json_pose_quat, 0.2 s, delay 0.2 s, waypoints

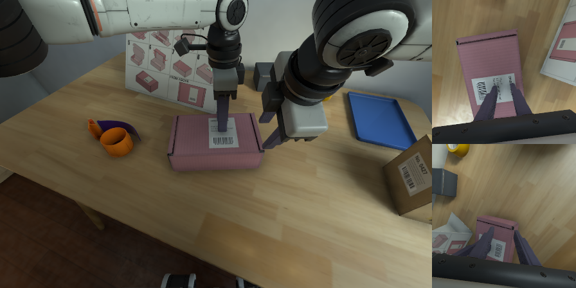R 424 -115 136, 37 2 -93, -93 -4 -38, 52. L 511 -16 86, -1 0 -100, 100 5 -1, 35. Base. Head 0 50. Camera 145 0 424, 64 0 -76, 0 -100 0
{"right": {"position": [0.424, -0.115, 0.136], "rotation": [0.140, -0.710, 0.678, -0.130], "gripper": 0.052}, "left": {"position": [0.511, -0.016, 0.086], "rotation": [0.003, -0.690, -0.724, 0.006], "gripper": 0.035}, "base": [0.000, 0.000, 0.000], "head": [0.001, 0.872]}

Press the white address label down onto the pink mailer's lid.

{"right": {"position": [0.454, -0.215, 0.156], "rotation": [0.101, -0.716, 0.683, -0.098], "gripper": 0.080}, "left": {"position": [0.491, -0.016, 0.086], "rotation": [0.000, -0.690, -0.724, 0.001]}}
